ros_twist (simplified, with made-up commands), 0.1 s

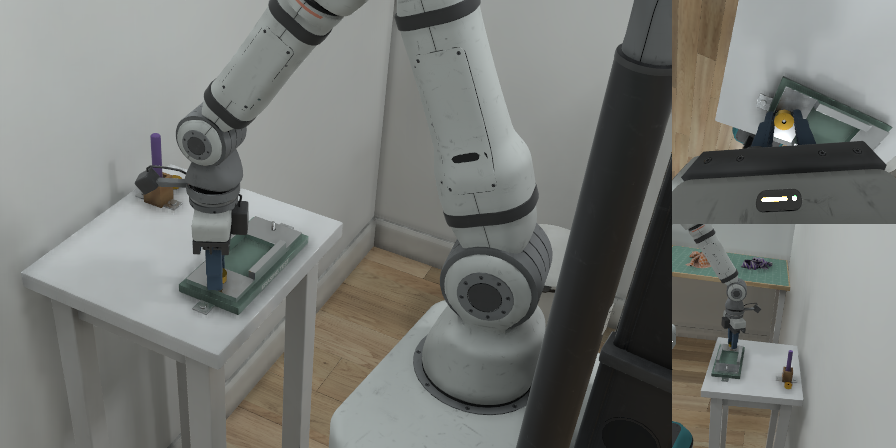R 430 77 38, 0 0 -100, 57 -82 0, 27. Base. Camera -211 815 803, 43 -70 -57, -83 -55 5

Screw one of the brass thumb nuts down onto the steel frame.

twist: {linear: {x: 0.001, y: 0.003, z: -0.001}, angular: {x: 0.00, y: -0.02, z: -0.24}}
gripper: {position: 0.037}
cmd_vel: {linear: {x: 0.000, y: 0.000}, angular: {z: 0.00}}
